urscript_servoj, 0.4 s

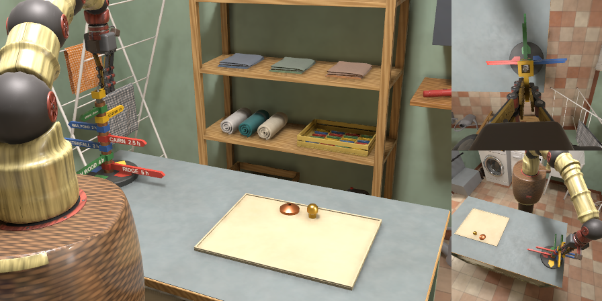R joints -13 62 8 35 0 75 -153, 851 182 1129, 0 -1 -100, 25 97 -1, 9. Torso joints 402. Base. Camera -776 -513 1619, 90 17 -39, 17 -99 -4
servoj([-0.2188, 1.0796, 0.1351, 0.6121, -0.0037, 1.3115, -2.6661])
rq_move(238)
set_torso([0.402])
set_base([0.000, 0.000, 0.0000])

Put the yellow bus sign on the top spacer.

servoj([-0.2190, 1.0832, 0.1436, 0.6166, -0.0036, 1.2945, -2.6659])
rq_move(255)
set_base([0.000, 0.000, 0.0002])
